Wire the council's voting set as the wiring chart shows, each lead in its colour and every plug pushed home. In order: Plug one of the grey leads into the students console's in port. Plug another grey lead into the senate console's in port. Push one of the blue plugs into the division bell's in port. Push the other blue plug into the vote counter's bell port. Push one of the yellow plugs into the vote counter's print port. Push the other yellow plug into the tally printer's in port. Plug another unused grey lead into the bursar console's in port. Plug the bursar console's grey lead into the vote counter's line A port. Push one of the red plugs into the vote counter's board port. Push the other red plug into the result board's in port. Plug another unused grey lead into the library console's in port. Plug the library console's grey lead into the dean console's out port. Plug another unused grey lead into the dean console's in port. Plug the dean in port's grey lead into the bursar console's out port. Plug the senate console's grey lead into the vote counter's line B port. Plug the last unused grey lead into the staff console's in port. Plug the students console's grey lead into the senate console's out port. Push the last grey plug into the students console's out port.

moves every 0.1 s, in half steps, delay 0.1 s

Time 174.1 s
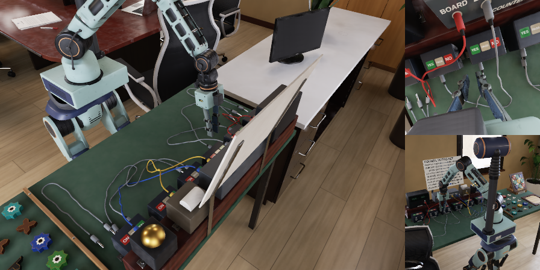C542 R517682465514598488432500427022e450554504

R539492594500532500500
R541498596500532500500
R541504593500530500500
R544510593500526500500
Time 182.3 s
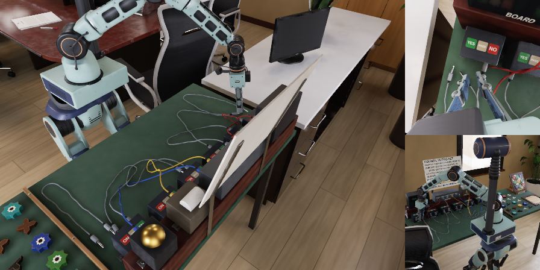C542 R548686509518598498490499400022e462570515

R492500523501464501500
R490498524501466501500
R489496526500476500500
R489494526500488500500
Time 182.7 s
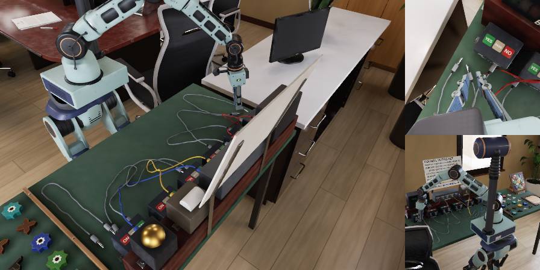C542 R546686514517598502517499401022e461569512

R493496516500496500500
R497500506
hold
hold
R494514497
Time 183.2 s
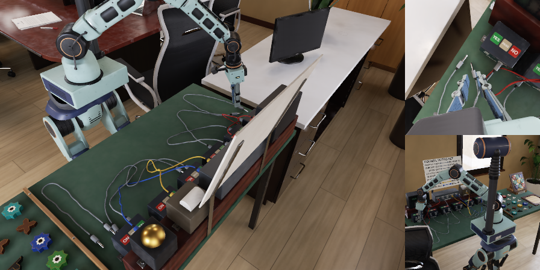C542 R545685517518598503520499402022e460567513

R490528496e504508504
R490540496e509514503
R493546499501500499500e511518500
R496546499
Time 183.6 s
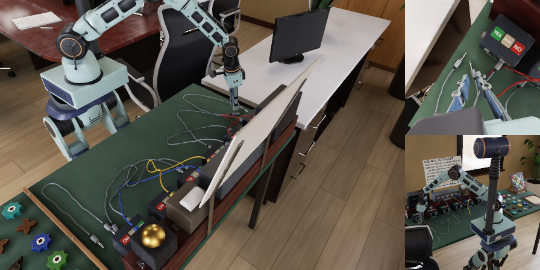C542 R543691516517598503520499402022e461569513

R499542499
R500528500
R500512500
hold
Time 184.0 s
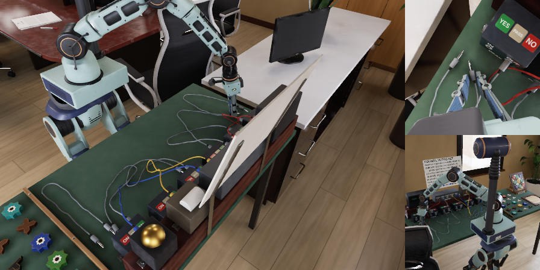C542 R543700516518598503520500402022e464574513

hold
R500500500500500500477
hold
hold
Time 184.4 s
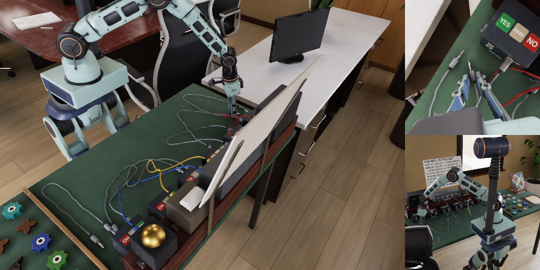C542 R543700516518598503520500402017e464574513

hold
hold
hold
hold
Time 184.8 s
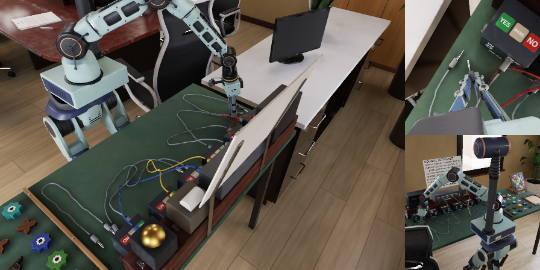C542 R543700516518598503520500402012e464574513

hold
R500492500500514500500
R500486503500526500500
R500486506500532500500
R500488506499534501500
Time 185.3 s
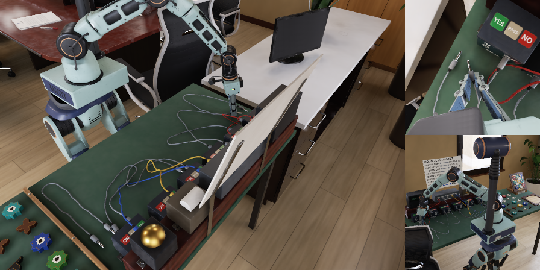C542 R543698516518598502510500400012e463573515

R499490504499534501500
R500492506500534500500
R500494506499532499500
R499494507500532500500
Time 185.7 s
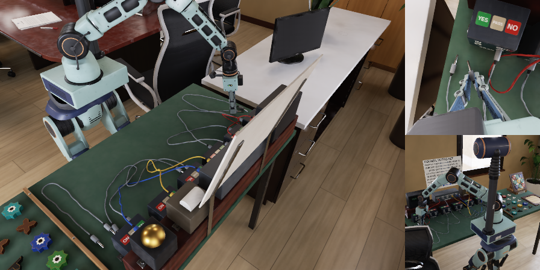C542 R543696518518598497484500401012e462572522

R500492508500534500500
R504492507500534500500
R507494507500532500500
R509496503500532500500
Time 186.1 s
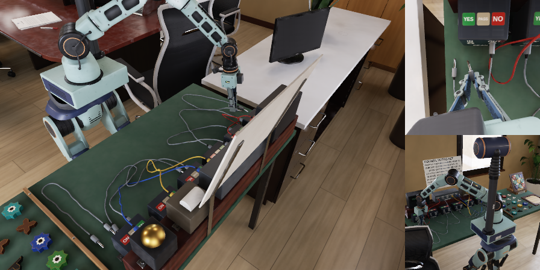C542 R543694519517598493459501409012e461573528

R514496497500530500500
R520498491500526500500
R521498487499514499500
R520500486
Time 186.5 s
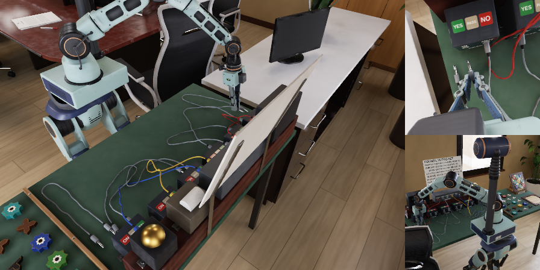C542 R546694519515598490439501420012e462577532

R515500487
R510500490500500500500
hold
hold
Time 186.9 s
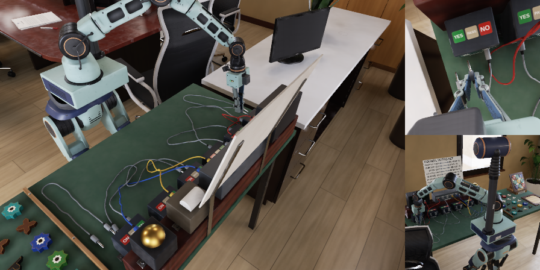C542 R549693516515598489438501422012e464580530

hold
hold
R506500497501502501500
R513500493
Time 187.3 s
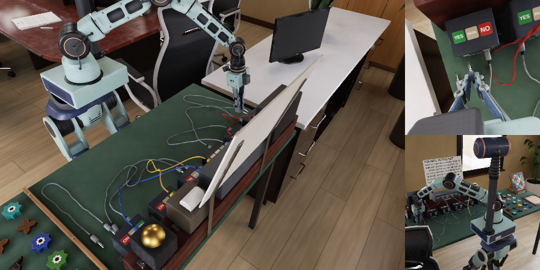C542 R549693516515598489438501422012e464580530

R517500488
R518498484
R524500478
R531500477
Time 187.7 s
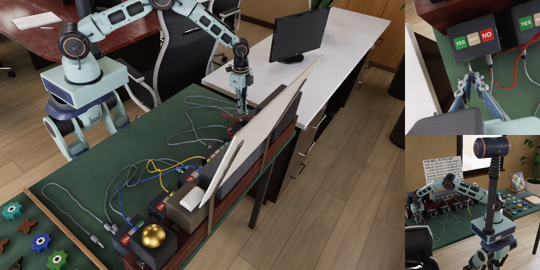C542 R552693514514598489437500422012e466583528

R534500474
R535500473
R534500474
hold
